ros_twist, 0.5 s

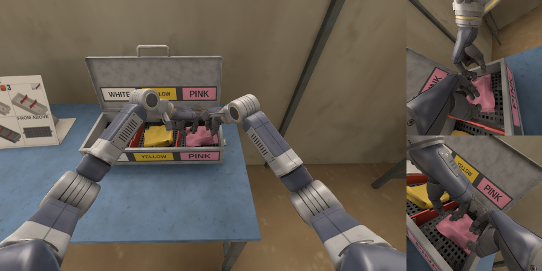R 642 -33 115, 5 16 -99, 94 32 10, 19, tips 15 30 124, 23 63 126, 6 64 125, -10 40 66, -22 39 60. L 634 57 115, 10 -5 -99, -52 85 -10, 15, tips 15 -32 125, 24 -62 126, 6 -62 125, -10 -41 66, -22 -39 59. Base. Head 0 45. Camera 116 0 616, 70 0 -71, 0 -100 0

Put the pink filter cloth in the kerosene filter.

right_twist: {linear: {x: 0.000, y: -0.001, z: 0.003}, angular: {x: 0.00, y: 0.00, z: 0.00}}
right_gripper: {position: 0.019}
right_thumb: {thumb_x: 0.000, thumb_y: 0.000, thumb_z: 0.000}
right_index: {index_x: 0.000, index_y: 0.000, index_z: 0.000}
right_middle: {middle_x: 0.000, middle_y: 0.000, middle_z: 0.000}
right_ring: {ring_x: 0.000, ring_y: 0.000, ring_z: 0.000}
right_little: {little_x: 0.000, little_y: 0.000, little_z: 0.000}
left_twist: {linear: {x: 0.003, y: 0.004, z: 0.009}, angular: {x: -0.03, y: -0.02, z: 0.03}}
left_gripper: {position: 0.030}
left_thumb: {thumb_x: 0.000, thumb_y: 0.018, thumb_z: 0.000}
left_index: {index_x: 0.000, index_y: -0.018, index_z: 0.000}
left_middle: {middle_x: 0.000, middle_y: -0.018, middle_z: -0.001}
left_ring: {ring_x: 0.000, ring_y: 0.000, ring_z: 0.000}
left_little: {little_x: 0.000, little_y: 0.000, little_z: 0.000}
cmd_vel: {linear: {x: 0.000, y: 0.000}, angular: {z: 0.000}}
head: {pan: 0.00, tilt: 0.00}
